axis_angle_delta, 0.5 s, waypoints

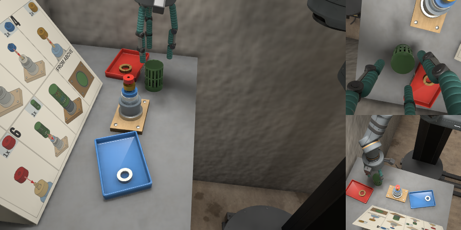R 520 -255 119, 0 0 -100, 56 83 0, 70. Base. Camera 438 352 485, 2 -71 -70, -99 -9 7

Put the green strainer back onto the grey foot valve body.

position: -0.1 0.0 -5.3
base: 0.0 0.0 0.0
